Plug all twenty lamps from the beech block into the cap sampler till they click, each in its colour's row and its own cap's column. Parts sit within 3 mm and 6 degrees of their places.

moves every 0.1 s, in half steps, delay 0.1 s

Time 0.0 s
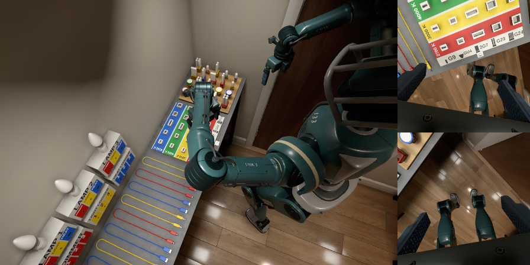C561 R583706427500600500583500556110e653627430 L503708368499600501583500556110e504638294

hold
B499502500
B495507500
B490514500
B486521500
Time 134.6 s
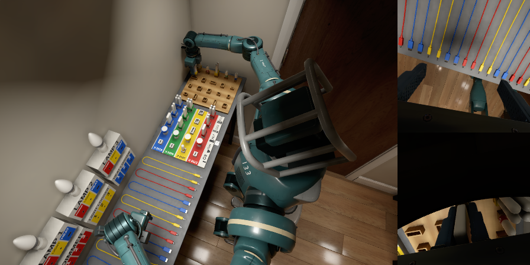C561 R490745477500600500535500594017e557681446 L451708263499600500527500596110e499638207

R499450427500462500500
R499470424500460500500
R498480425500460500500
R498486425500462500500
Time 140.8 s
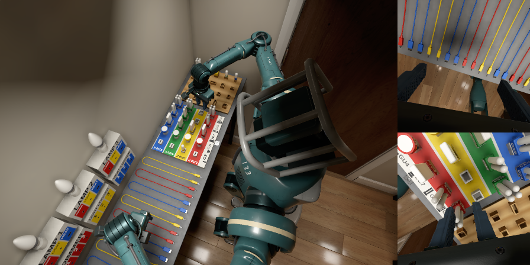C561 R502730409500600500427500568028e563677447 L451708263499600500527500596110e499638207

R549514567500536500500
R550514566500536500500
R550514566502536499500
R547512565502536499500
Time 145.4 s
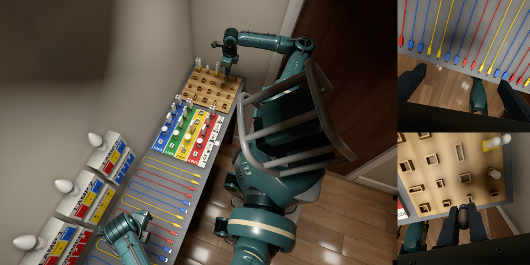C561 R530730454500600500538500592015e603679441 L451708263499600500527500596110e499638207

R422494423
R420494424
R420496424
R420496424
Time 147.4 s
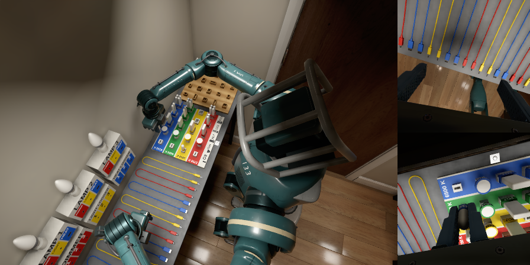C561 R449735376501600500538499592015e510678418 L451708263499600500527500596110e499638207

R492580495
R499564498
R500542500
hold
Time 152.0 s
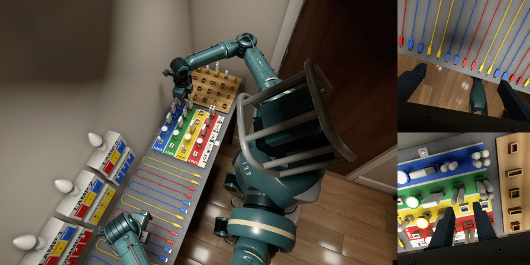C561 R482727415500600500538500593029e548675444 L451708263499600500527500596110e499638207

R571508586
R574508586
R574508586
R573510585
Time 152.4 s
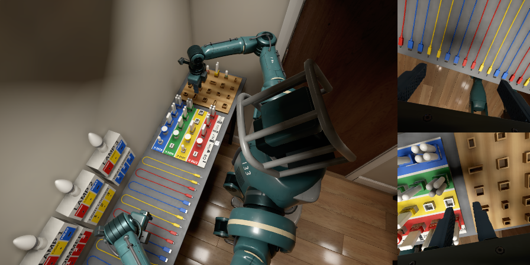C561 R498729433500600500537500593029e569678448 L451708263499600500527500596110e499638207

R573510585
R574510586
R572508587
R571508586
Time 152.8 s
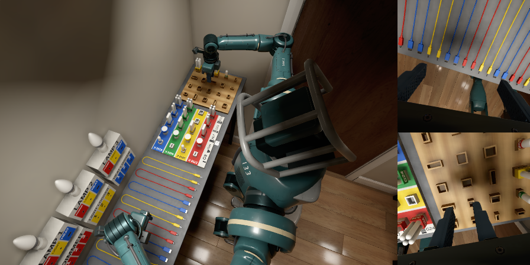C561 R516731454500600499537501593029e590679445 L451708263499600500527500596110e499638207

R573508585
R568508580
R562508575
R551506558e523506491 Le499500498
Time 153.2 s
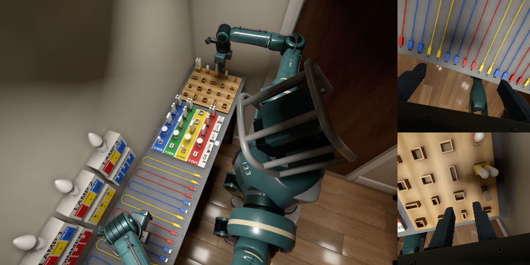C561 R529733469500600499538501593029e598678443 L451708263499600500527500596110e499638207

R537504543
R519502524
R506502506502502499500
hold
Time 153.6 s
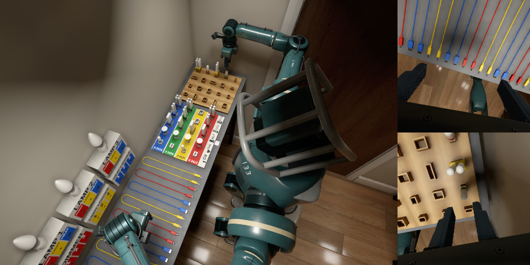C561 R536733477500600500538500593029e601679441 L451708263499600500527500596110e499638207

hold
R500536500
R498572501
R500590500
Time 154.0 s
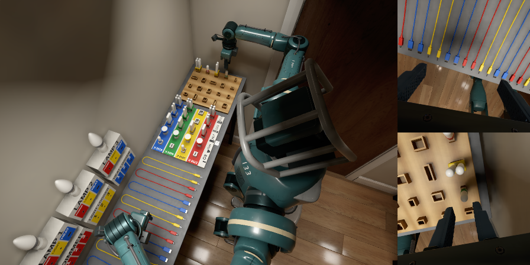C561 R535741477500600500538500592029e601679442 L451708263499600500527500596110e499638207

R500584500
R500564500498500501500
R500540500
R500520500
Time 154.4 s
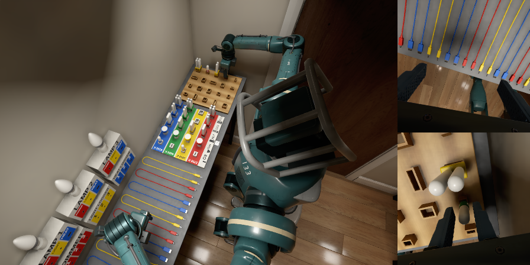C561 R535755477500600499538501592029e598679443 L451708263499600500527500596110e499638207

R500506500
hold
hold
R500500500500500500472
hold
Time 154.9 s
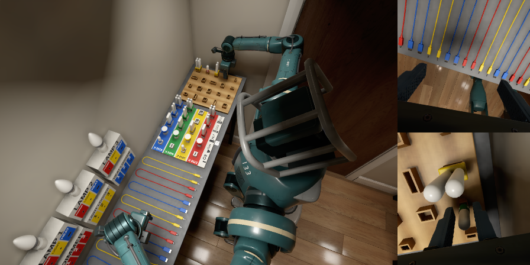C561 R535756477500600499538501592029e598679443 L451708263499600500527500596110e499638207

hold
hold
hold
hold
R500484500
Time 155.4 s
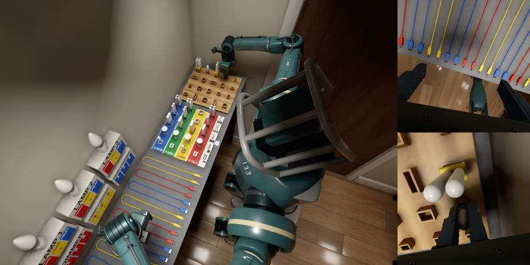C561 R535756477500600499538501592015e598679443 L451708263499600500527500596110e499638207

R499454498
R490428487500504500500
R480416470500512500500
R466424450500520500500
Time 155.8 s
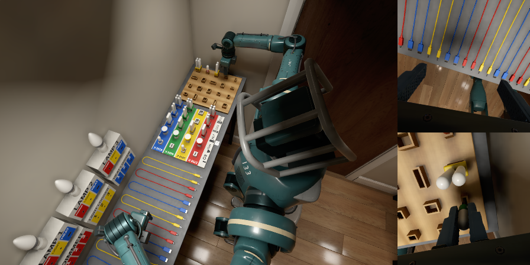C561 R535747476500600499539501592015e600678442 L451708263499600500527500596110e499638207

R453444428500530500500
R443468415500536500500
R438488411499538498500
R437498409499538498500
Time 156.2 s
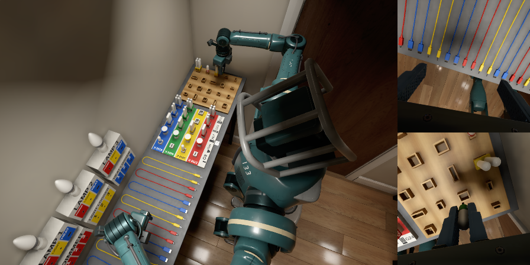C561 R525735462500600500557500582015e598678443 L451708263499600500527500596110e499638207

R438502407498538501500
R439502408498538501500
R439502408498540501500
R437502409500540500500e425496511 Le500500500
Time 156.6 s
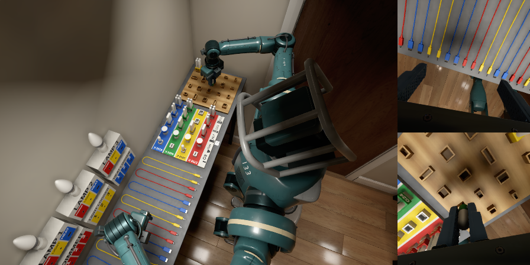C561 R510734440500600500580500561015e583679447 L451708263499600500527500596110e499638207

R437502409500538500500
R437500409500538500500
R442502409498538501500
R439502408498540501500
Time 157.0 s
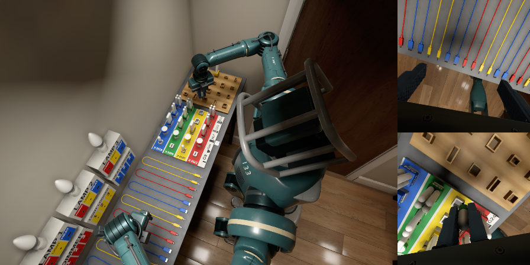C561 R497735421501600500593499536015e564678447 L451708263499600500527500596110e499638207

R437502409498540501500
R437502409500540500500e402496476
R439502408500538500500e400492468
R440500410500538500500
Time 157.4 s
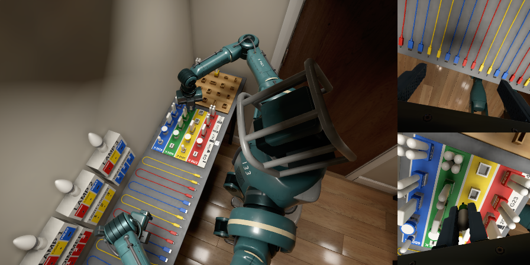C561 R486735404501600500599499511015e548678444 L451708263499600500527500596110e499638207

R439502408498540501500
R438508411498538501500
R438516411500538500500
R445528419501534502500
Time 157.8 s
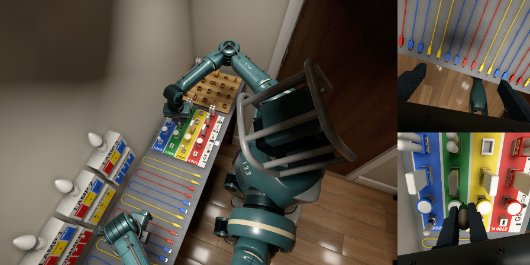C561 R471736382501600499598499480015e523678431 L451708263499600500527500596110e499639207

R456546433501528502500
R471556454498520501500e462520462
R485554479498510501500e481518479
R495536496e497516495
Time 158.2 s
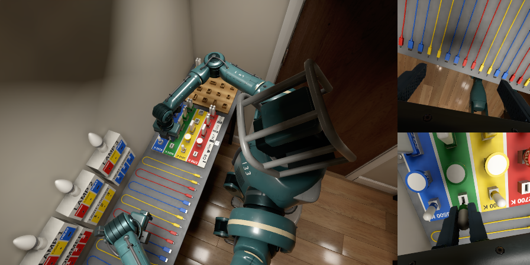C561 R462746369501600500593499462015e514683423 L451708263499600500527500596110e499639207

R500518500
hold
hold
hold
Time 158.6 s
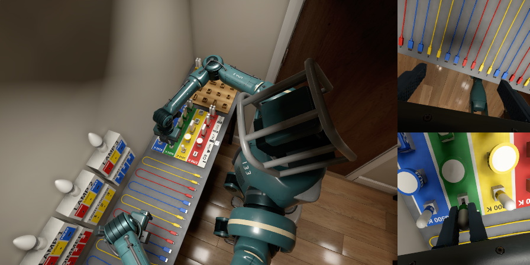C561 R462750369500600499593500462015e514684423 L451708263499600500527500596110e499638207

R500502500
R500506500501500502500
R500514500
R500518500
R500520500
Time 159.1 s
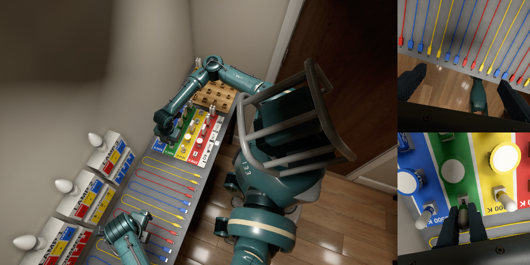C561 R462752369499600500593501462015e514685422 L451708263499600500527500596110e499638207

R500520500
R499528498500500500500
R499530498
R499530498
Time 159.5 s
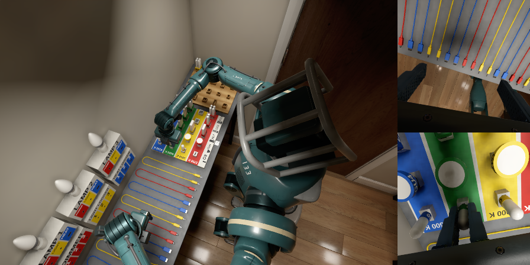C561 R462755370499600501592501462015e514687422 L451708263499600500527500596110e499638207

R499528498
hold
hold
R499512498
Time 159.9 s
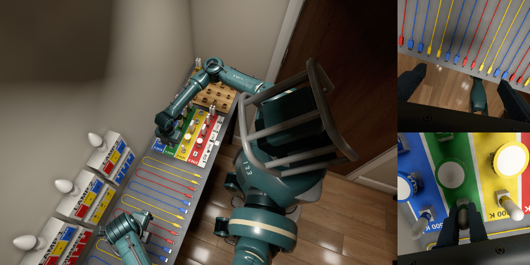C561 R462755370499600500592501462015e514687422 L451708263499600500527500596110e499638207

R499498498
R499496498
hold
hold
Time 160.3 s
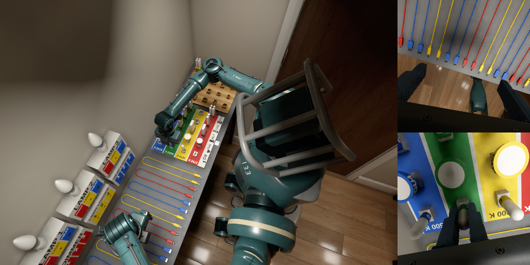C561 R462755370499600500592501462015e514687422 L451708263499600500527500596110e499639207

hold
R498496497500500500518
hold
R499496498
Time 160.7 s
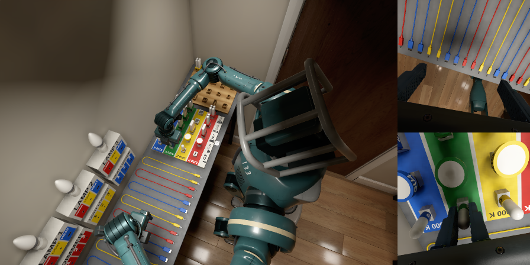C561 R462754369499600500592501462026e514687422 L451708263499600500527500596110e499638207

hold
R501494502
R502470503
R504442507
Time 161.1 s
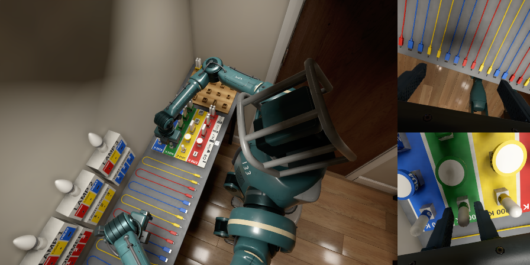C561 R462753369500600500592501462033e514687422 L451708263499600500527500596110e499638207

R511422523e518458522
R522418545e534454538
R536434569e554466549
R546456586e574480559
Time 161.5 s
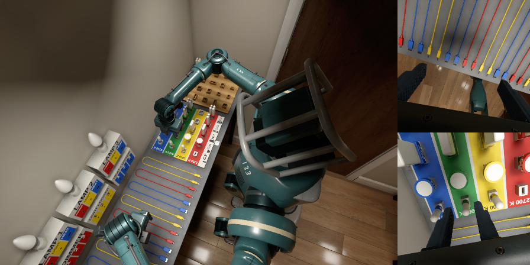C561 R466737376499600500592501462033e518679427 L451708263499600500527500596110e499638207

R550478596e582488556
R551490598
R552498597
R552498600
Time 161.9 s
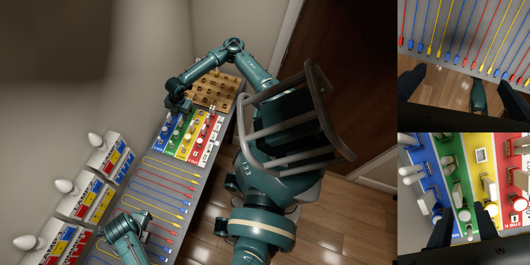C561 R478733399499600500592501462033e540676441 L451708263499600500527500596110e499639207

R552500600
R552500600
R552500600
R551500598
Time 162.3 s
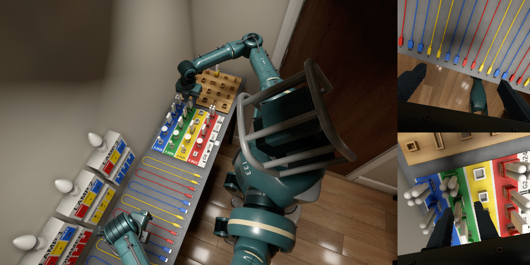C561 R489733420499600500592501462033e559678447 L451708263499600500527500596110e499639207

R551498598
R552498600
R552498600
R553500599502500499500
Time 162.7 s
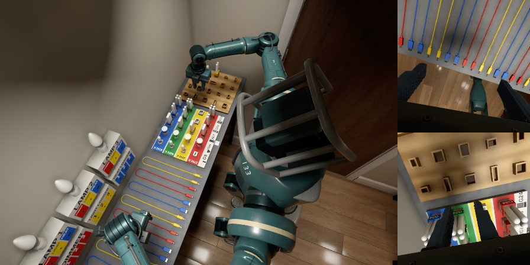C561 R500732441499600500592500462033e575678448 L451708263499600500527500596110e499639207

R552500597
R551498598
R551498598
R551500598
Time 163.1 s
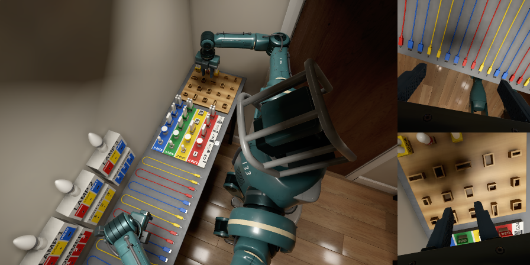C561 R510732459500600500592500462033e583678447 L451708263499600500527500596110e499639207

R549500592
R543502581
R533506564
R523508547
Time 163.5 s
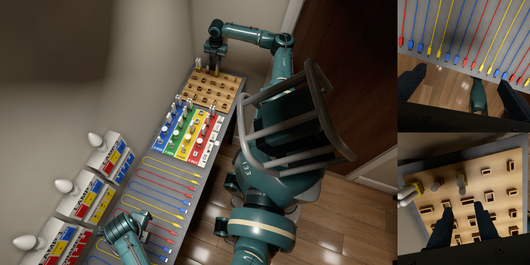C561 R521732479500600500592500462033e588678446 L451708263499600500527500596110e499639207

R512506525
hold
hold
hold
